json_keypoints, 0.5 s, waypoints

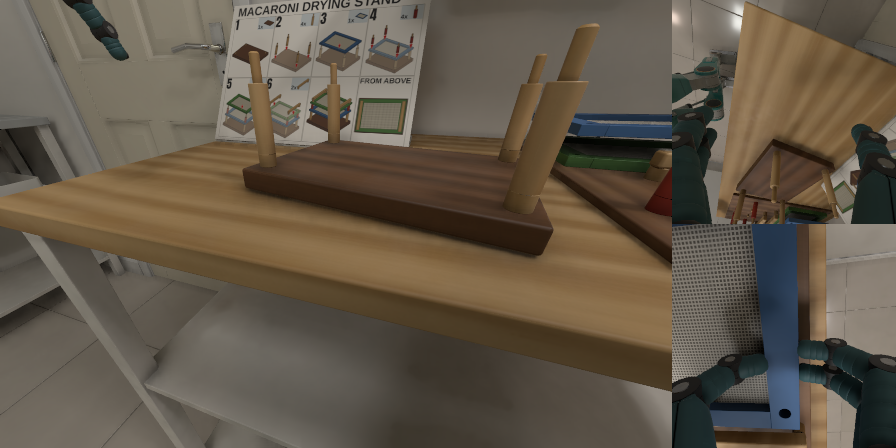R 572 -540 57, 9 3 -100, -23 -97 -6, 23, tips 0 -21 129, 12 18 130, -12 18 130. L 456 323 153, 2 -24 -97, 99 10 0, 126, tips 0 75 145, 12 -74 147, -12 -74 147. Base. Head 7 29. Camera 185 11 108, 87 10 -49, 12 -99 0
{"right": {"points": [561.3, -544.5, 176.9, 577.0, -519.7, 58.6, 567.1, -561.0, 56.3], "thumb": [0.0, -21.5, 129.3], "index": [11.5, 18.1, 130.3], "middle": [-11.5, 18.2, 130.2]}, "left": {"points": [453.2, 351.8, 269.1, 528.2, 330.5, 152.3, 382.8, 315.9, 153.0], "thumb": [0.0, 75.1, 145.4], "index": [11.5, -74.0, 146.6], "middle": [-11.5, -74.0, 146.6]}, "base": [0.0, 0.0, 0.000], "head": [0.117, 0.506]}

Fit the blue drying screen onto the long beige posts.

{"right": {"points": [467.6, -532.8, 195.6, 483.3, -512.1, 77.7, 476.7, -538.6, 75.3], "thumb": [0.0, -7.6, 121.6], "index": [11.5, 6.5, 125.2], "middle": [-11.5, 5.5, 124.2]}, "left": {"points": [452.8, 351.7, 269.2, 527.9, 330.4, 152.4, 382.5, 315.8, 153.0]}, "base": [0.0, 0.2, 0.000], "head": [0.114, 0.504]}
